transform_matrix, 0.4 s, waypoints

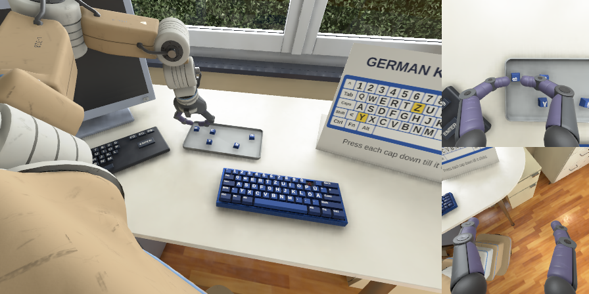R 316 -383 280, 60 13 -79, 8 -99 -11, 126, tips 0 -74 146, 0 74 147. L 396 506 25, 27 21 -94, 61 -80 -1, 16, tips 0 16 130, 0 -16 131. Base. Head 46 46. Camera 80 59 481, 48 50 -72, 72 -69 0
right matrix: 0.797 0.075 0.599 0.316 -0.006 -0.991 0.133 -0.383 0.604 -0.110 -0.790 0.280; gripper: 0.126; thumb: 0.000 -0.074 0.146; index: 0.000 0.074 0.147
left matrix: 0.749 0.606 0.269 0.396 0.567 -0.796 0.212 0.506 0.343 -0.006 -0.939 0.025; gripper: 0.016; thumb: 0.000 0.016 0.130; index: 0.000 -0.016 0.131
base: 0.000 0.000 0.000
head: 0.808 0.802

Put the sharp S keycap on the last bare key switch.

right matrix: 0.797 0.075 0.600 0.316 -0.007 -0.991 0.133 -0.383 0.605 -0.110 -0.789 0.280
left matrix: 0.734 0.624 0.267 0.395 0.586 -0.781 0.215 0.507 0.342 -0.001 -0.940 0.010; thumb: 0.000 0.017 0.130; index: 0.000 -0.017 0.131
